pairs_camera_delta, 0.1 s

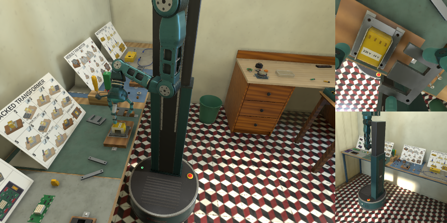R -255 7 1029, -8 78 62, 11 -61 78, 104, tips 0 -69 153, 49 28 153, -49 28 153. Base. Camera 1573, 4 -79 -61

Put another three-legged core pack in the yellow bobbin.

position x=+1 y=+3 z=+3 rotation rx=+0.0 ry=+0.0 rz=-0.3 grip=-14 thumb thumb_x=+0 thumb_y=+0 thumb_z=+0 index index_x=-17 index_y=-10 index_z=-2 middle middle_x=+17 middle_y=-10 middle_z=-2 | base forward=+0 left=+0 turn_left=+0.0
